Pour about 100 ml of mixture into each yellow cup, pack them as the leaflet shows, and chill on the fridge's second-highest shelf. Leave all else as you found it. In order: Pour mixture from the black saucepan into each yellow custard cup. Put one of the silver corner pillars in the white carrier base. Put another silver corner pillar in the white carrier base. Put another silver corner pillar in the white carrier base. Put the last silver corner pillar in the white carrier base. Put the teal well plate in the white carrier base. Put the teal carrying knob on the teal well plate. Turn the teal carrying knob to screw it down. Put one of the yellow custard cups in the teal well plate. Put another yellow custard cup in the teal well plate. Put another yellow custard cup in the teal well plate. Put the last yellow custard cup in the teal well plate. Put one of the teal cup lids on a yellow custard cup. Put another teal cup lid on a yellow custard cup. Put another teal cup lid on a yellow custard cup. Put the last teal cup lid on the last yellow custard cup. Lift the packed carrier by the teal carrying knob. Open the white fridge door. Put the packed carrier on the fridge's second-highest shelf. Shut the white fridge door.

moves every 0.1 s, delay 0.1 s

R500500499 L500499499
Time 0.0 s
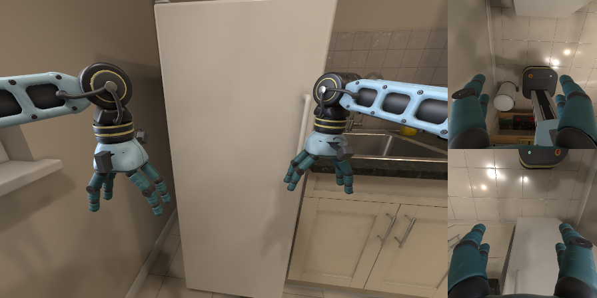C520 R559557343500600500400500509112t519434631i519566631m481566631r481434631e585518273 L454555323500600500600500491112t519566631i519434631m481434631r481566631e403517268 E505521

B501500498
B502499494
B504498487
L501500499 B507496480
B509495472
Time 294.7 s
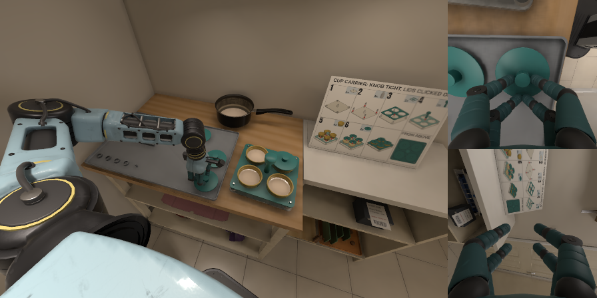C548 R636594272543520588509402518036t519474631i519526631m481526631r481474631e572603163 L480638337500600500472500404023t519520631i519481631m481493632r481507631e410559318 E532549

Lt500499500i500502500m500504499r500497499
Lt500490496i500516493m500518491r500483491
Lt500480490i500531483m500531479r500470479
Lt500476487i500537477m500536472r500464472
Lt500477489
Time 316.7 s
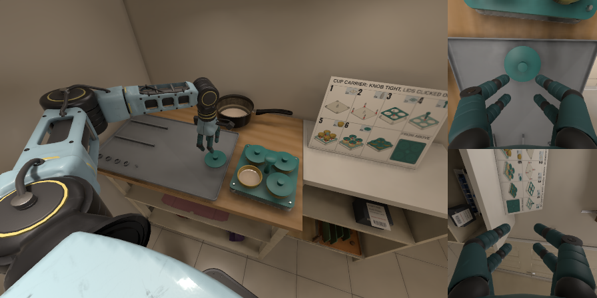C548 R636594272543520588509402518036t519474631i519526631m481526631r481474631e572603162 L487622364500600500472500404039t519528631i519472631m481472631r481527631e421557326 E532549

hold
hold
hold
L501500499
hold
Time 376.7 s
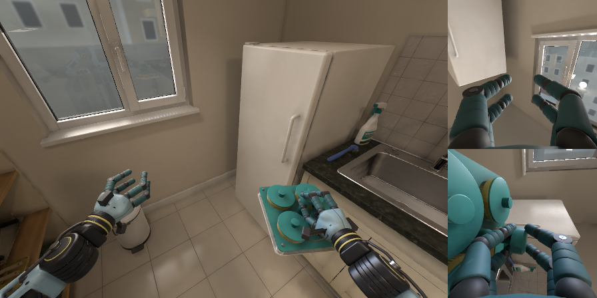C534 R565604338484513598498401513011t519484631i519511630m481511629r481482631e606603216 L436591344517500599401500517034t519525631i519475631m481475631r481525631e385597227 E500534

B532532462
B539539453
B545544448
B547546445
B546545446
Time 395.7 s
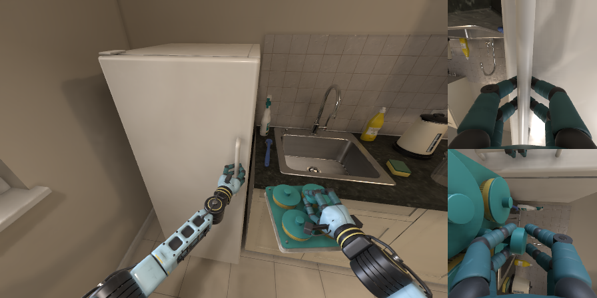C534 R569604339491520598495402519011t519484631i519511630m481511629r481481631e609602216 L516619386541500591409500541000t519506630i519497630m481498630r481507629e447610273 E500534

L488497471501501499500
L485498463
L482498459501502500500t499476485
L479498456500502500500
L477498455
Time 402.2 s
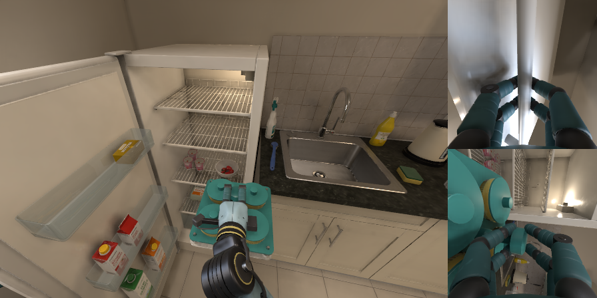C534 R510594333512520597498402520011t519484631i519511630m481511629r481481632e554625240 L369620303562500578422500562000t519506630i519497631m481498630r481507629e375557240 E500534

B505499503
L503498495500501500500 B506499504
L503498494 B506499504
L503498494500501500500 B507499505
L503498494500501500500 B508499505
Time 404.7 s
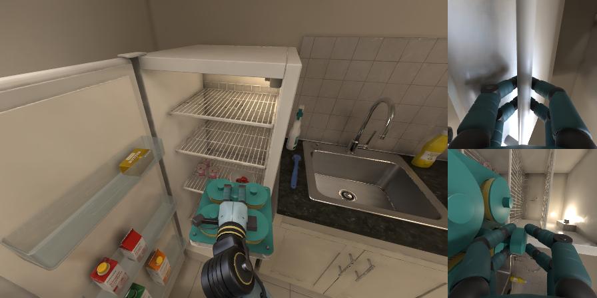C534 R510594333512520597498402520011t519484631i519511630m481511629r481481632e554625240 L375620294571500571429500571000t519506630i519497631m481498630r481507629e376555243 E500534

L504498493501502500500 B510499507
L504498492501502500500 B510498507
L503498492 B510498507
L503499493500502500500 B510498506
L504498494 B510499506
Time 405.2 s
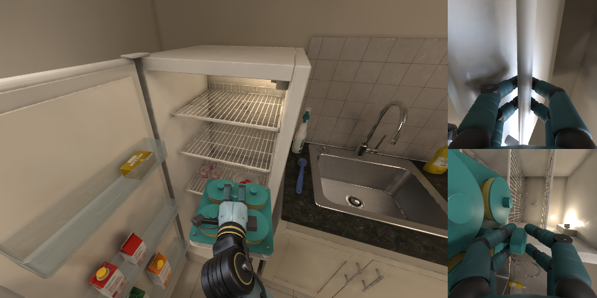C534 R510594333512520597498402520011t519484631i519511630m481511629r481481632e554625240 L376620292573500569431500573000t519506630i519497631m481498630r481507629e376555243 E500534

L503498494500502500500 B509499506
L503498494 B509499506
L503499493 B508499505
L503499494500501500500 B508499505
L503498494500502500500 B507499505
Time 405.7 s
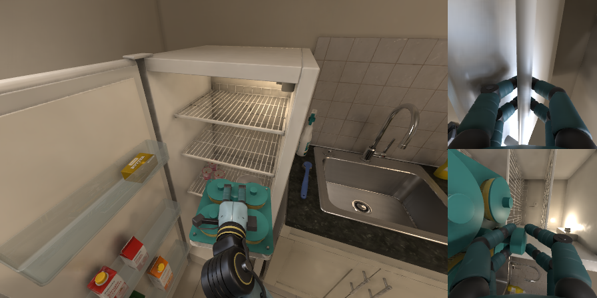C534 R510594333512520597498402520011t519484631i519511630m481511629r481481632e554625240 L377620290574500567433500574000t519506630i519497631m481498630r481507629e376554242 E500534

L503498494 B507499505
B506499504
L502499495 B506499503
L502498495501501500500 B505499503
Li500536470 B504499503
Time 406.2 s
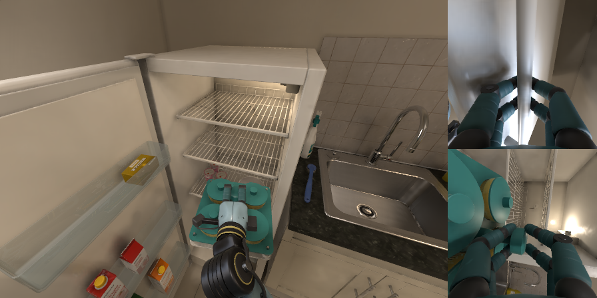C534 R510594333512520597498402520011t519484631i519511630m481511629r481481632e554625240 L377620289575500566434500575000t519506630i519497631m481498630r481507629e376554243 E500534

L502498496 B503499503
B503500502
L502499496 B503500502
L502499497500501500500
hold
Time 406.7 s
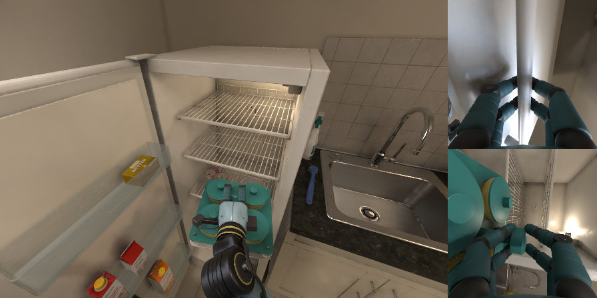C534 R510594333512520597498402520011t519484631i519511630m481511629r481481632e554625239 L378620288576499565435500576000t519506630i519497631m481498630r481507629e375555242 E500534

L502498497
B502499501
L502498496 B504499503
L503498495500501500500 B507499505
L503498494 B510499506
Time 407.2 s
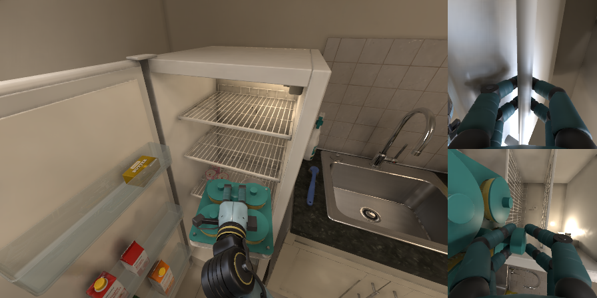C534 R510594333512520597498402520011t519484631i519511630m481511629r481481632e554625240 L378620288576500565435500576000t519506630i519497631m481498630r481507629e375555243 E500534

L503499493500502500500 B512498508
L503499492500502500500 B514498509
L504499491500503500500 B515498510
L504499490 B516498510
L504499491500503500500 B515498510
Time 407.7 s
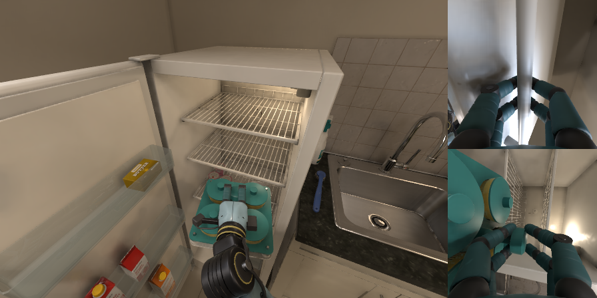C534 R510594333512520597498402520011t519484631i519511630m481511629r481481632e554625240 L379620285578500563437500578000t519506630i519497631m481498630r481507629e376554243 E500534

L504498491 B515498510
L504498491500503500500 B514498509
L504498491 B512498508
L503498493 B509498506
L503498493501501500500 B507499505
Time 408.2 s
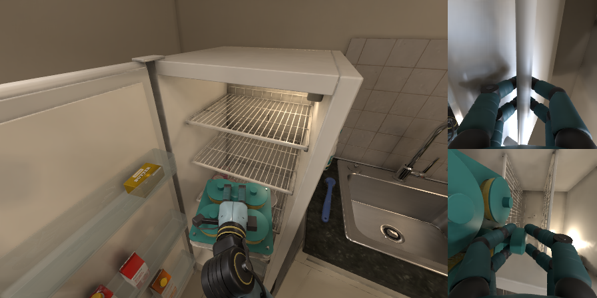C534 R510594333512520597498402520011t519483631i519511630m481511629r481481632e554625239 L380620282580500560440501580000t519506630i519497631m481498630r481507629e376554243 E500534

B505499503
Lt500481489i500529478m500528479r500474483
Lt500488493i500521486m500520487r500483490
Lt500494496i500512492m500510493r500492495
Lt500501500i500502498m500500499r500502500
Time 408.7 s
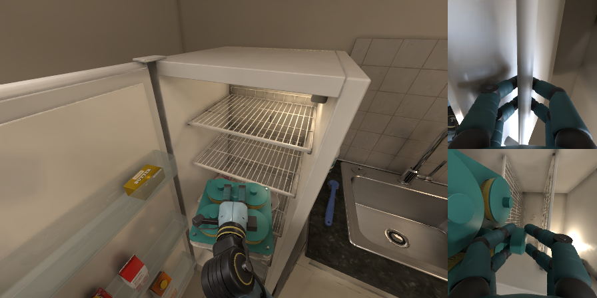C534 R510594333512520597498402520011t519484631i519511630m481511629r481481632e554625239 L381620281580499559441500580000t519506630i519497631m481498630r481508629e376554243 E500534

Lt500501500i500501499r500502500
Li500501499m500500499
Lm500501499
L501499498t500500501i500497500m500496501r500502501
Li500498501
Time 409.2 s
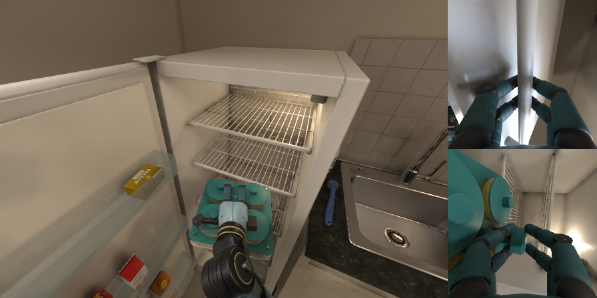C534 R510594333512520597498402520011t519484631i519511630m481511629r481481632e554625239 L381620281580499559441500580000t519509630i519495630m481496630r481511630e376554243 E500534

Lm500497501r500501501
Lt500498500m500500501r500499501
Lt500497500i500501500
Lr500497500
R503496500500501500500 Lt500498500i500499500m500501500r500496500
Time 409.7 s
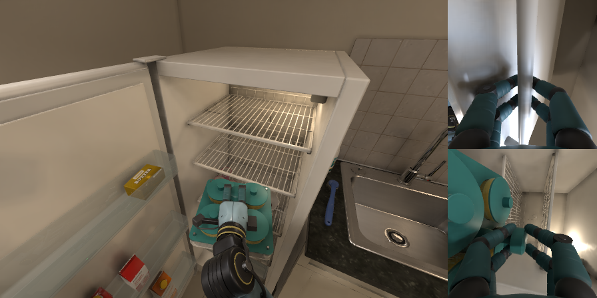C534 R510594333512520597498402520011t519484631i519511630m481511629r481481632e554625239 L381620281580499559441500580000t519507631i519493631m481494631r481511631e376554243 E500534

R505496504500503500500 Lr500496500
R509497514499506500500 Lt500498500i500500499m500501500r500496501
R513497523499508500500 Li500501500r500496500
R517497532499510499500 Lt500493496i500512494m500512494r500490495
R519497536499509499500 Lt500482489i500528484m500527483r500475484
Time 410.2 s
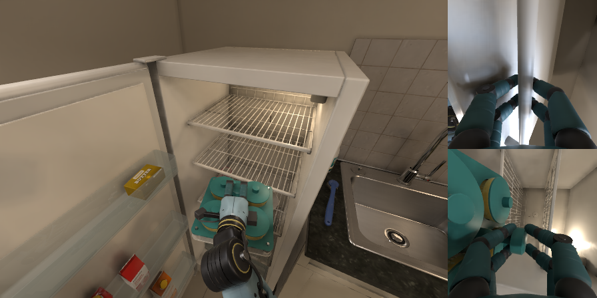C534 R512594338517521596499402521011t519484631i519511630m481510629r481481632e551624242 L381620281580499559441500580000t519506632i519492631m481494632r481508632e376554243 E500534

R522497540499507499500 Lt500475484i500537474m500536473r500466474
R523496542499504500500 Lt500483490i500527483m500527482r500474483
R524496543500502500500 Lt500490494i500518490m500518489r500484490
R524495543e506491530 Lt500496498i500508496m500508496r500494496
R524495543e508490530 Lt500500499i500502498m500503498r500499498
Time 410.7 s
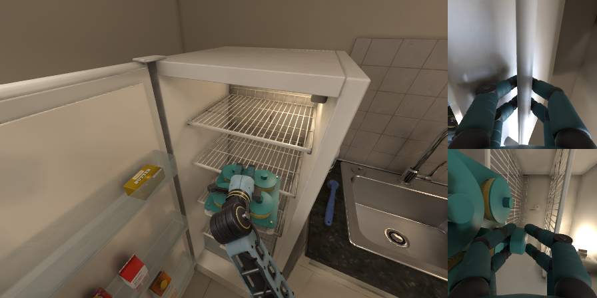C534 R522595358527522594501403523011t519484631i519511630m481510629r481481632e549620255 L381620281580499559441500580000t519505630i519494631m481496631r481507630e376554242 E500534

R524495543e508488530 Lm500502498
R524495543e507487530 Lt500499499r500498498
R525495543e507485530 Li500503499r500498499
R525495543e507484530
R525495543e507482530
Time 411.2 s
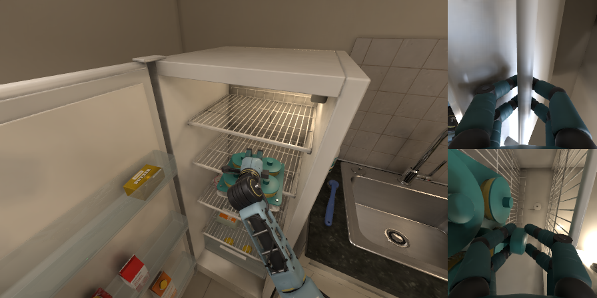C534 R531595378527522594501403523011t519484631i519511630m481510629r481481632e552615267 L380620281580499559441500580000t519506630i519493630m481495630r481509630e375554242 E500534

R522495539e506481528 Lr500497499
R520495535e506481526
R518495530
R517496527
R515496524
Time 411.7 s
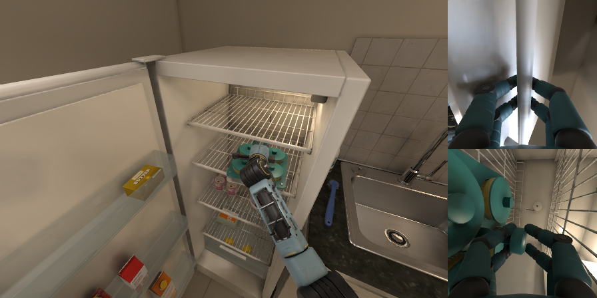C534 R540596395527522594500403523011t519483631i519511629m481510629r481481632e554608277 L380620280580499559441500580000t519506630i519493630m481495630r481509630e375554242 E500534

R514496522 Lm500503499
R512497518
R510498514
R507500508
R505500503
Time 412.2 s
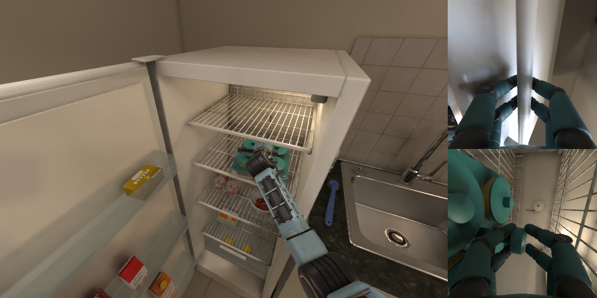C534 R544597405527522594500403523011t519484631i519511629m481510629r481481632e555602282 L380620280580499559441500580000t519506630i519493630m481495630r481509630e375554242 E500534

R503501500
R503501499
hold
hold
R503504500t499526487i500468479m500469480r500539477
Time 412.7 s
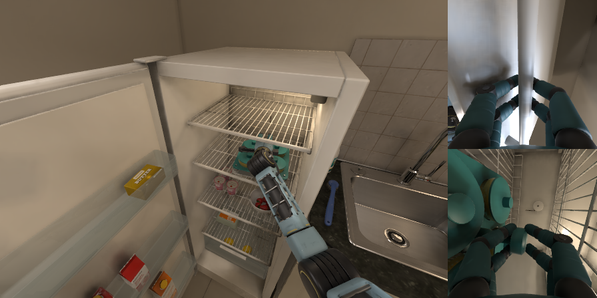C534 R545597407526522594500403522011t519484631i519511630m481511629r481481632e555602284 L381620281580499559441500580000t519506630i519493630m481495630r481509630e376554243 E500534

R503503500t500512495i500484492m500485492r500519492
Rt500499500i500501500m500501500r500499500
Rt500497500i500502500m500502500r500497500
Rt500495500i500504500m500504500r500495500 Lr500496499
Rt499492500i500511501m500511501r500493500
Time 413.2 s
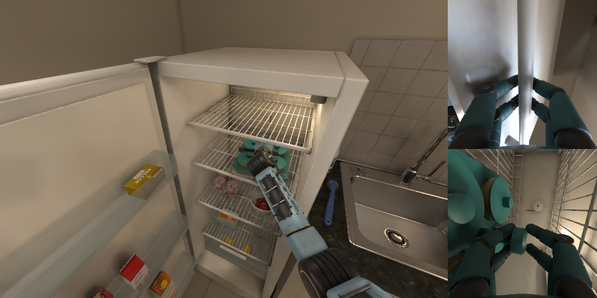C534 R545597407526521594500402522016t520482631i519513630m481513630r481479632e555602284 L381620281580499559441500580000t519506630i519493630m481495630r481509630e376554243 E500534

Ri500513500m500513501r500495499
Rt499496500i500511500r500498499 Li500504499m500504499
Ri500505500m500505500
Ri500501501m500501501r500501500
Lt500497499
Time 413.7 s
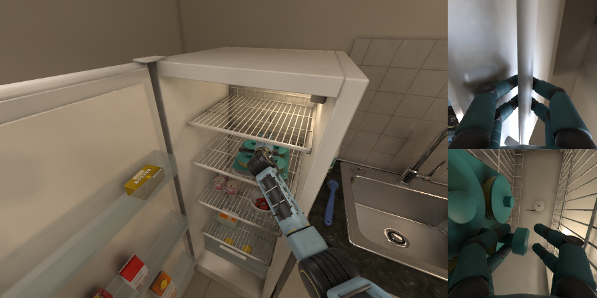C534 R545598407527522594500403522036t519474631i519526630m481525630r481474631e555602284 L381620281580499559441500580000t519506630i519493631m481495631r481508630e376554243 E500534

R500499496
R499499491i500499500
R497499484
R495499476
R492499467 Lt500498499i500503498
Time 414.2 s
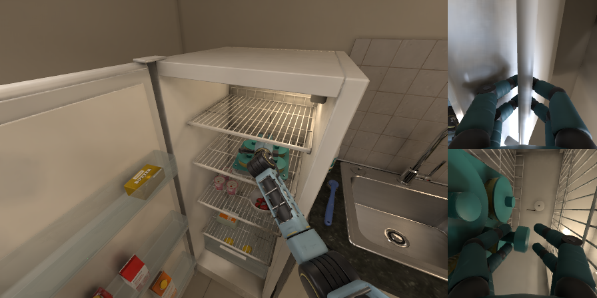C534 R544598405526522594500403523035t519474631i519526631m481525631r481475631e555604282 L381620281580499559441500580000t519506630i519493631m481495631r481508630e376554243 E500534

R490499459 Lr500497499
R487500450
R485500443500501500500e499526464
R483500438e499525461
R483499436e499522460
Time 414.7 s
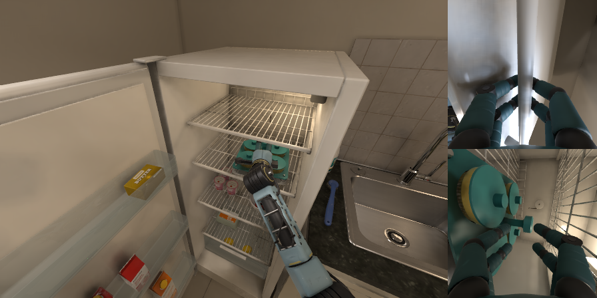C534 R539598385526522594500403523035t519474631i519525631m481525631r481475631e555616267 L381620281580499559441500580000t519506630i519493630m481495631r481509630e376554243 E500534

R482499436
R482500435
R482500435500499501500
R482500434501497501500
R482500437501494502500
